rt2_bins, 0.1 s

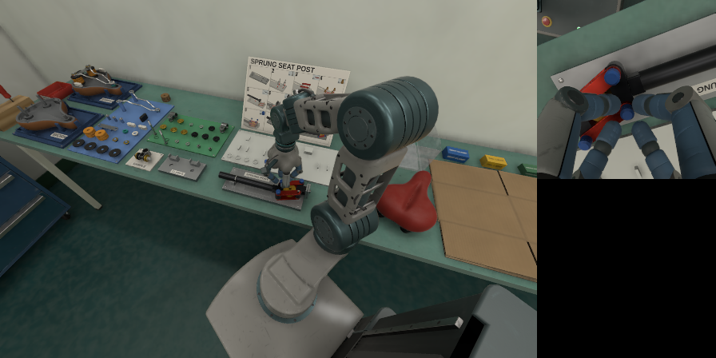R 324 -224 855, 0 0 -100, 84 -54 0, 25, tips 0 -22 158, 22 0 157, 0 22 157, -21 0 158. Camera -3 115 1461, 47 -39 -79, -64 -77 0

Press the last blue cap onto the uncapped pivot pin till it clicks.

0 129 128 132 128 128 128 215 128 128 128 128 128 128 128 128 128 128 128 128
